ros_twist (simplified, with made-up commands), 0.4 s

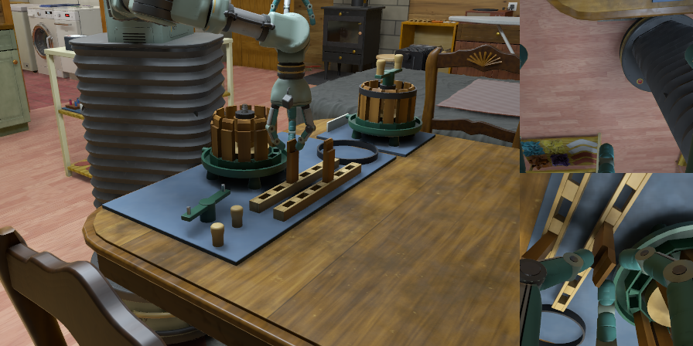R 511 -410 831, 1 -1 -100, -90 44 -2, 28, tips 0 -22 147, 19 11 147, -19 11 147. L 414 197 1044, 0 0 -100, 0 -100 0, 142, tips 0 82 147, 71 -41 147, -71 -41 147. Base. Camera 664 -1477 1186, -19 91 -37, 98 20 -1

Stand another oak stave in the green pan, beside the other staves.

right_twist: {linear: {x: 0.000, y: 0.000, z: 0.000}, angular: {x: 0.00, y: 0.00, z: 0.00}}
right_gripper: {position: 0.017}
right_thumb: {thumb_x: 0.000, thumb_y: 0.011, thumb_z: 0.000}
right_index: {index_x: -0.011, index_y: -0.007, index_z: -0.001}
right_middle: {middle_x: 0.012, middle_y: -0.007, middle_z: 0.000}
left_twist: {linear: {x: 0.000, y: 0.000, z: 0.000}, angular: {x: 0.00, y: 0.00, z: 0.00}}
left_gripper: {position: 0.142}
left_thumb: {thumb_x: 0.000, thumb_y: 0.000, thumb_z: 0.000}
left_index: {index_x: 0.000, index_y: 0.000, index_z: 0.000}
left_middle: {middle_x: 0.000, middle_y: 0.000, middle_z: 0.000}
cmd_vel: {linear: {x: 0.000, y: 0.000}, angular: {z: 0.000}}
